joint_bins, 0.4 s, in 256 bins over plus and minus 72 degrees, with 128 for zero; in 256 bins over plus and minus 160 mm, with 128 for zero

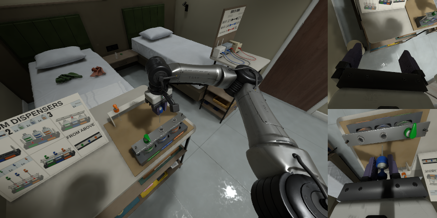R joints 94 62 -80 115 -82 102 -119, 453 -308 254, 0 0 -100, 11 99 0, 28. L joints -6 63 51 135 -78 88 4, 335 398 327, 61 -48 -63, -57 -82 7, 94. Torso joints 338. Base. Head -49 47. Camera 212 -60 626, 44 -51 -74, -76 -66 0

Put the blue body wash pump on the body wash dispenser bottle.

130 128 127 133 130 128 116 0 128 128 128 128 128 128 128 255 127 128 128 128 128 128
